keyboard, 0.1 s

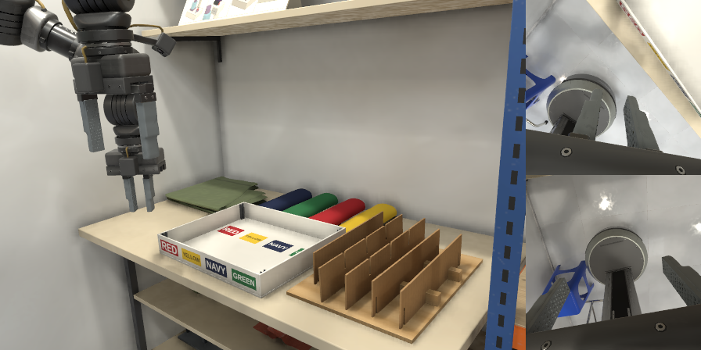R -202 107 603, 0 100 1, 81 0 -59, 110. L -275 290 898, 0 100 0, 99 0 -12, 27. Base. Camera 1259, -1 26 97, 100 6 0

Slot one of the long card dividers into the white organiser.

B 6 0 -0.7
